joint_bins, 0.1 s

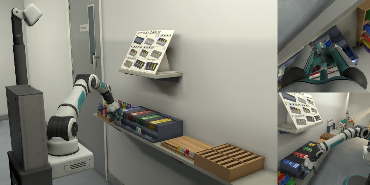R joints -47 57 54 -20 53 57, 645 526 48, 40 2 -92, 92 -1 40, 2, tips 0 -3 143, -14 4 118, 7 10 148, -6 10 148, 20 7 92. Torso joints 559. Base. Camera -347 -1274 637, 54 82 -19, 84 -55 -2

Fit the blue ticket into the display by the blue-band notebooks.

129 124 137 128 118 130 0 128 128 128 128 128 128 128 128 128 128 128 128 128 128 128 128 128 128 128
